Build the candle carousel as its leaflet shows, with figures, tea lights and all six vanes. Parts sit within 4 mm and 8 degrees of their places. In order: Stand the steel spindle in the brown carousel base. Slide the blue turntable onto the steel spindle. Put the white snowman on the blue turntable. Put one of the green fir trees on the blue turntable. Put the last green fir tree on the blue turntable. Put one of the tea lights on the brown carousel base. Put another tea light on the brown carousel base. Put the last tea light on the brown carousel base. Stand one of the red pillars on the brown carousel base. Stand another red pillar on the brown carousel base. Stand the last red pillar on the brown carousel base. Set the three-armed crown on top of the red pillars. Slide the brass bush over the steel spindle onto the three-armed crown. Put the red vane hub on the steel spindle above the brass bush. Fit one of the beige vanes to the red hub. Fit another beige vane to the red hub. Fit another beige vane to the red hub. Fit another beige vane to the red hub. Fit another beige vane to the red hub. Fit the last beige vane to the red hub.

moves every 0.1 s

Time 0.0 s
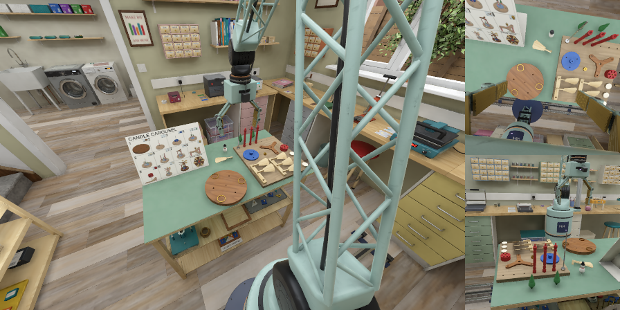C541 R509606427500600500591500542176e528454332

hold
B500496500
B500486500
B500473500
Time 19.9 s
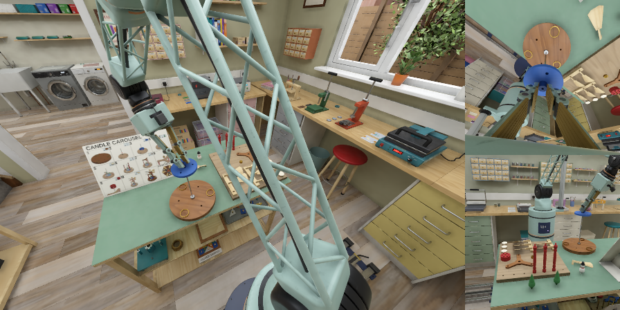C541 R445616380543587475551500586022e475471335

hold
hold
R499502501
R498505502
R498506502
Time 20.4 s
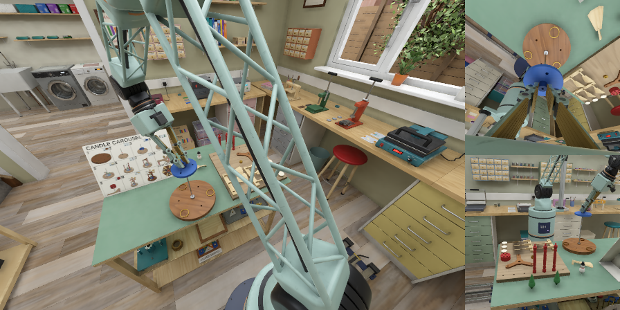C541 R445617381543587475551500586022e474472335

R499506501
R500507500
R500509500
R500506500
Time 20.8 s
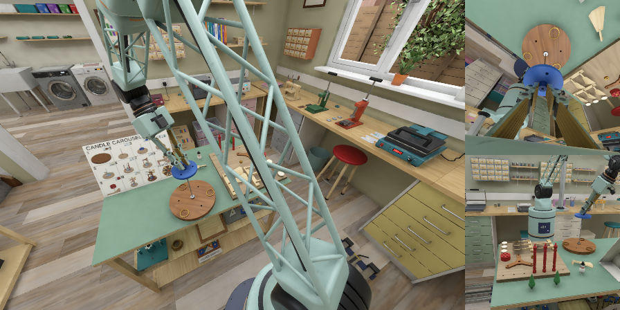C541 R444620381543587475551500586022e473473337

hold
hold
R500509500
R500520500500501500500
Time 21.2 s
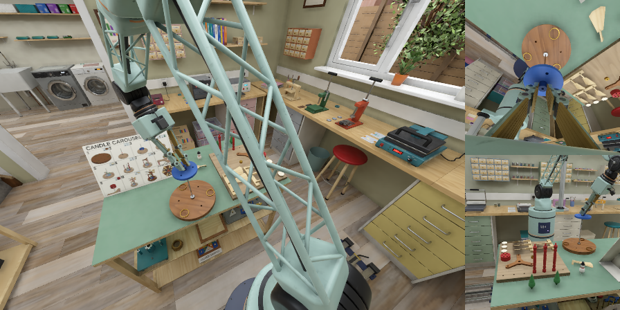C541 R444622381543587475551500586022e472474338

R500531501
R500536500500502500500
R500542500500502501500
R500546500500502501500
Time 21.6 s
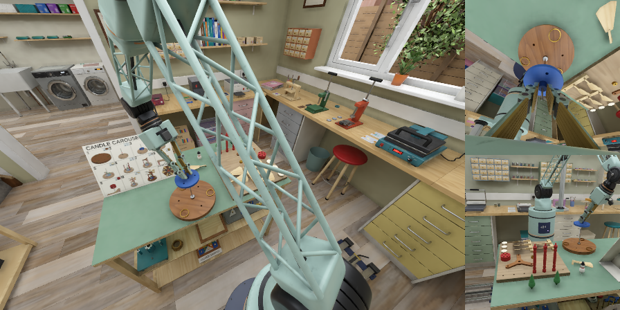C541 R445637381543586473553500585022e466481344

R500547500501503502500
R499547500
R500543500501502502500
R500539500501502501500
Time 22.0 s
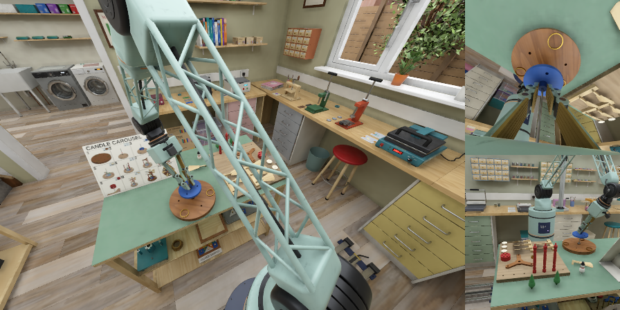C541 R445657381542586471556501583022e459492353

R500531500
R500524500501501502500
R500515500
R500509501501500501500
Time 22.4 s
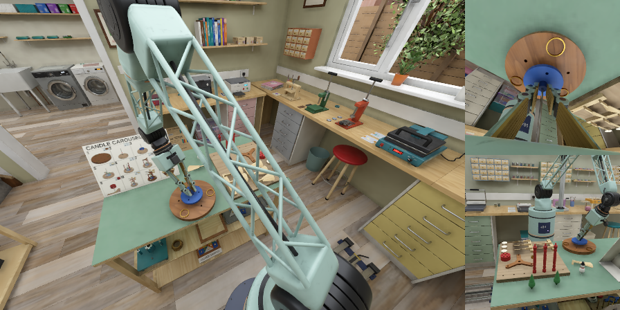C541 R445668381541586470557501582022e456498357

R500507500
R500507500
hold
hold
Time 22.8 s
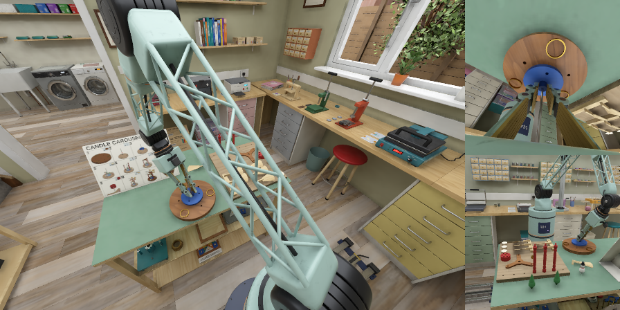C541 R445671381541586471557500582022e455499358

R500501500500500500522
hold
hold
hold
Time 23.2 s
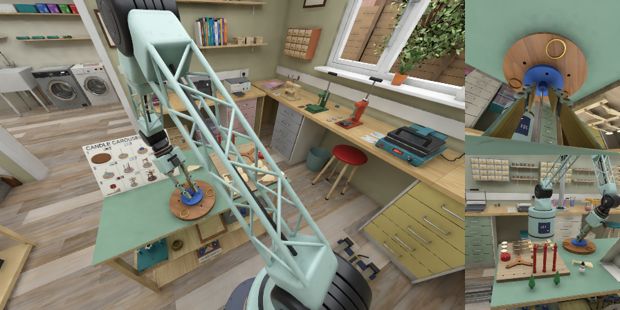C541 R445671381541586471557500582042e455500358

hold
hold
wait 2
R494497505
R487494510
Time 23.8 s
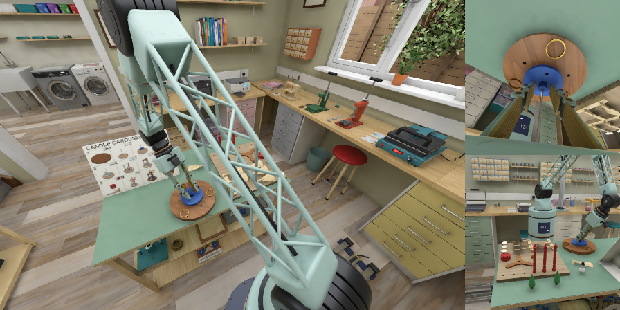C541 R444670382541586471557500582044e455500358

R478490518500500501500
R474487527501500502500
R480488541503499504500
R490492551505497507494
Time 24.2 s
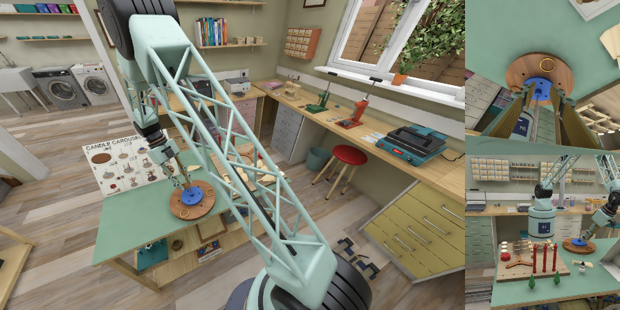C541 R435665393539588473557500582044e455501360

R500495558506496509500
R505496560507496510500
R507497561508496511500
R508497560508496511500
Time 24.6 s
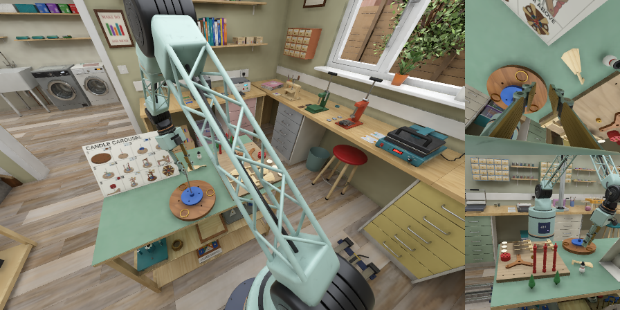C541 R436664418528594481552501585038e464501367

R508497560508496511500
R508498561508496512500
R508497561508496512500
R508497559508496511500
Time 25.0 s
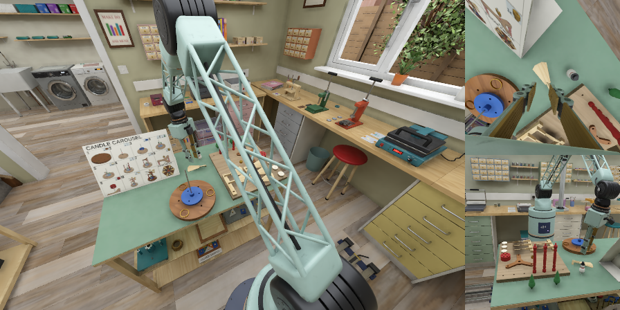C541 R439662444513599490547502588038e474502376

R506498554508497510500
R506498545507498509500
R505499531505498507500
R503499520504498505500
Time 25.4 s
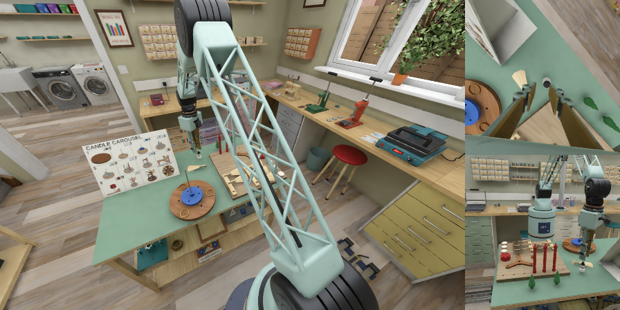C541 R441661462502600497544502590038e482504382

R501500509
hold
hold
R500500500
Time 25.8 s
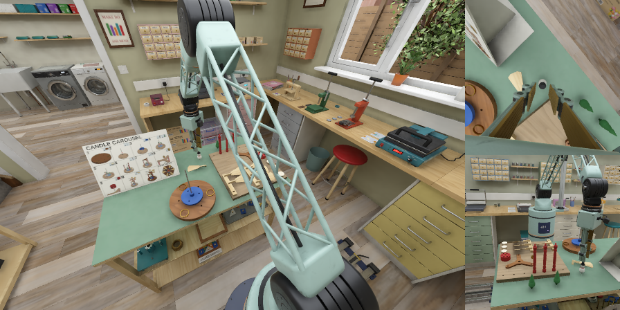C541 R442661465500600499543501590038e484504382

hold
hold
R500504500
R501508500
R501513500
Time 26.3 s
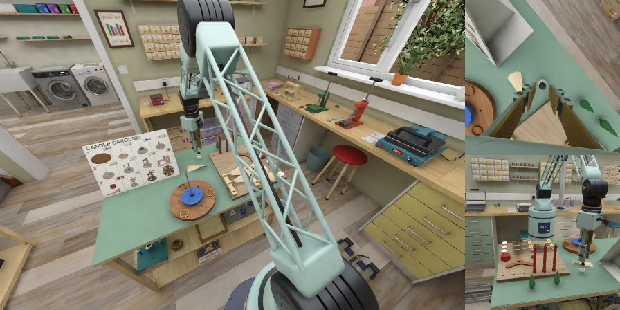C541 R442663465500600500543500590038e483504383

R501515500
R500514500
R500510500
R500505499
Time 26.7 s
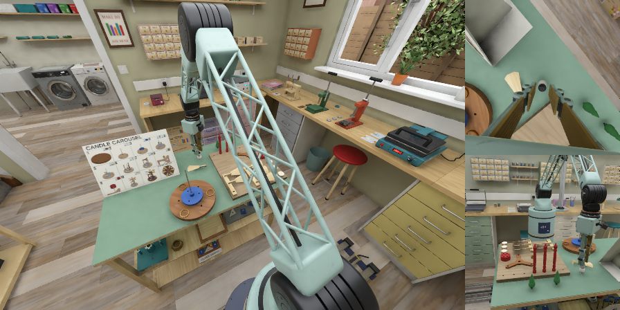C541 R442668465500600500543500590038e483507385

hold
R500500500
R500499501500500500469
hold
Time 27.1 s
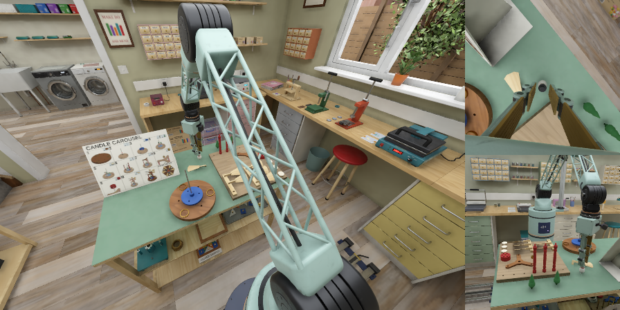C541 R442669465500600500543500590038e482507385

hold
hold
hold
hold
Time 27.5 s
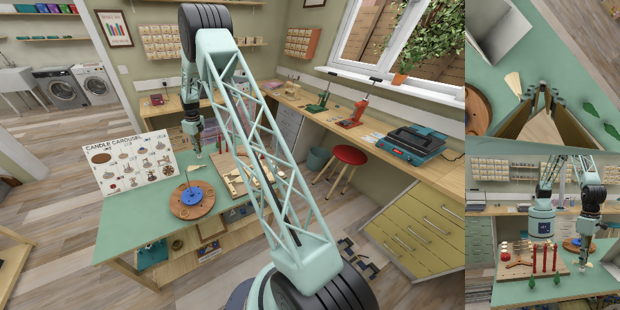C541 R442669465500600500543500590013e482507385

hold
hold
R500492499
R498483497
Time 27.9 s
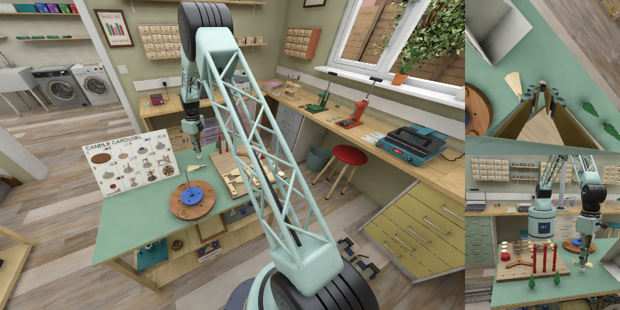C541 R442666465500600500543500590013e483507384

R492476488500496500500
R483476477500490499500
R474480464500485499500
R466484454499482499500
